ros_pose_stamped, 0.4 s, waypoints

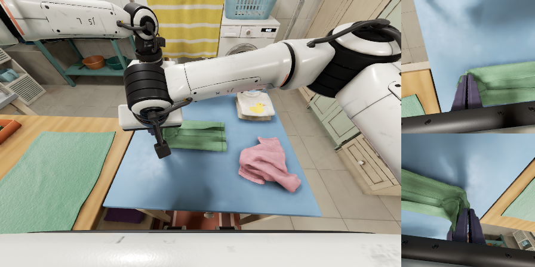R 422 150 886, 41 29 -87, -27 95 19, 4. L 536 142 884, 0 2 -100, -3 -100 -2, 2. Base. Head 0 52. Camera 145 0 1228, 61 0 -79, 0 -100 0
right_pose: {position: {x: 0.4217, y: 0.1505, z: 0.8857}, orientation: {x: -0.109, y: 0.960, z: 0.123, w: 0.226}}
right_gripper: {position: 0.0039}
left_pose: {position: {x: 0.5363, y: 0.1422, z: 0.8844}, orientation: {x: -1.000, y: 0.017, z: -0.001, w: 0.009}}
left_gripper: {position: 0.0021}
base: {forward: 0.0000, left: 0.0000, turn_left: 0.000}
head: {pan: 0.001, tilt: 0.909}

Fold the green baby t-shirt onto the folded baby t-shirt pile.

right_pose: {position: {x: 0.4173, y: 0.1042, z: 0.9073}, orientation: {x: -0.039, y: 0.966, z: 0.145, w: 0.210}}
right_gripper: {position: 0.0056}
left_pose: {position: {x: 0.5322, y: 0.0976, z: 0.9061}, orientation: {x: -1.000, y: 0.017, z: 0.000, w: 0.013}}
left_gripper: {position: 0.0000}
base: {forward: 0.0001, left: 0.0000, turn_left: 0.000}
